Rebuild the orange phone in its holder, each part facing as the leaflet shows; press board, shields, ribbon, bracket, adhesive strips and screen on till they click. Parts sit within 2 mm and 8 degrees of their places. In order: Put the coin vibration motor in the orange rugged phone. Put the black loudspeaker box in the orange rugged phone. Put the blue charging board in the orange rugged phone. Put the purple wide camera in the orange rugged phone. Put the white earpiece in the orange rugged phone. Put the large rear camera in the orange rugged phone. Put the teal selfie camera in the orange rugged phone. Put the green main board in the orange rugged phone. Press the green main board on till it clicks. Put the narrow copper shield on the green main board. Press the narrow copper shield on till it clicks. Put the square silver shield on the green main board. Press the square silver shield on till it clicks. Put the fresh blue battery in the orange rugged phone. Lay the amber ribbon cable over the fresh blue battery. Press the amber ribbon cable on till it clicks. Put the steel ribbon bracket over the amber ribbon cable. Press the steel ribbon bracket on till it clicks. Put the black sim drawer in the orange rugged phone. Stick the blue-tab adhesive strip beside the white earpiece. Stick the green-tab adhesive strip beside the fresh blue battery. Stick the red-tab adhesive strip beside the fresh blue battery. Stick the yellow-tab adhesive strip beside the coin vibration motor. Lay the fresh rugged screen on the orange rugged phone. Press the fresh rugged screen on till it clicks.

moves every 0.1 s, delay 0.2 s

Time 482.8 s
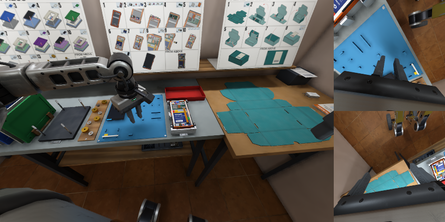C545 R579544275500600500403500525110e627515227 L466591327501600501428501431025e400537303 E515545

L455501484500533501500
L459506485500528501500
L465511488499520501500
L477514492499512500500
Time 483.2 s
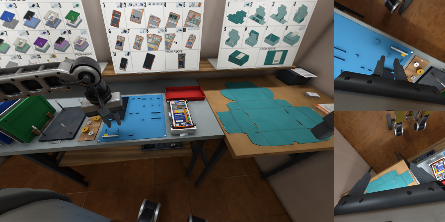C545 R579544275500600500403500525110e627515227 L446592320500600501403500475025e385535287 E515545

L489515496500506500500
L496509499
hold
hold
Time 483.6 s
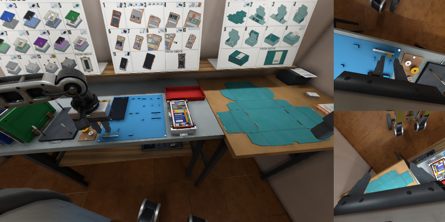C545 R579544275500600500403500525110e626515227 L438598316500600500400500491025e379534276 E515545

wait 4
L500504500
L500508500
L500509500499500500500
L500507500
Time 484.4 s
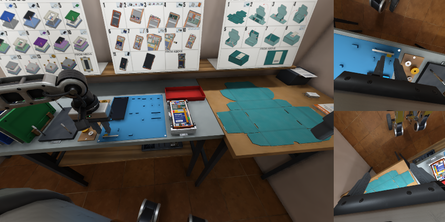C545 R579544275500600500403500525110e626515227 L438598317500600500400500490025e379534276 E515545

L500504500
L500502500
hold
hold
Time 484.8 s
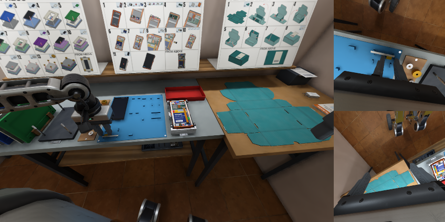C545 R579544275500600500403500525110e626515227 L438601317500600499400500490025e379535277 E515545

hold
L499500500500500500496
hold
L499500500
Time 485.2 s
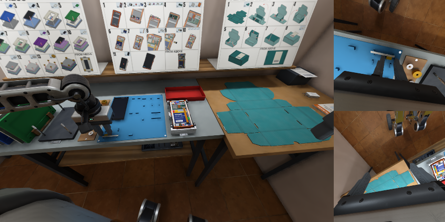C545 R579544275500600500403500525110e626515227 L438602317500600499400500490024e379535277 E515545

L499500500500500500496
hold
L499500500
hold
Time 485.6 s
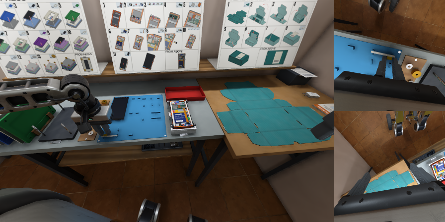C545 R579544275500600500403500525110e626515227 L437602317500600499400500490017e379535276 E515545

hold
hold
L500500500500500500497
hold
L500500500500500500497
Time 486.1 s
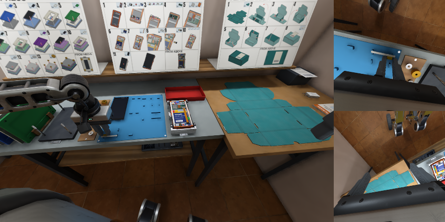C545 R579544275500600500403500525110e626515227 L437602317500600499400500490017e379535276 E515545

hold
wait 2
L504486500
L511474501
L528476503
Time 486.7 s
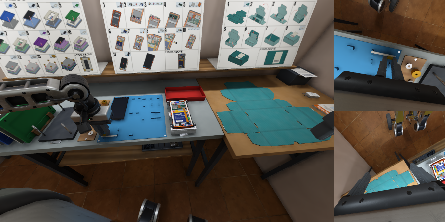C545 R579544275500600500403500525110e627515227 L437601316500600499400500490014e379535276 E515545

L544484504e524502541
L552492505500500501500e532501548
L554497506
L555500506
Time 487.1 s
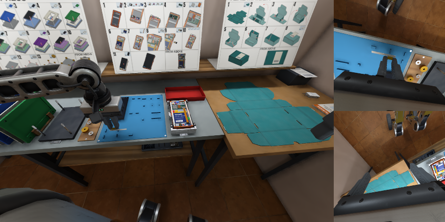C545 R579544275500600500403500525110e627515226 L452592318500600500400500490014e384535286 E515545

L555501505500500501500
L555500505
L555500506
L555500506
